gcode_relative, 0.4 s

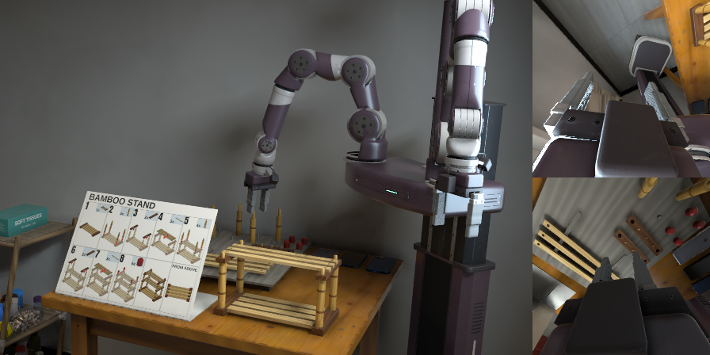R 287 -444 186, 2 -15 -99, -98 -18 1, 40. L 193 353 332, 1 1 -100, 1 -100 -1, 94. Base. Camera 1201 1410 695, -44 -87 -19, -89 44 5

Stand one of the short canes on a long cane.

T1 G91 G1 X-32.6 Y-87.8 Z-4.4 A-1.6 B-0.8 C-6.3 S39.9
T2 G91 G1 X-0.1 Y-0.3 Z0.1
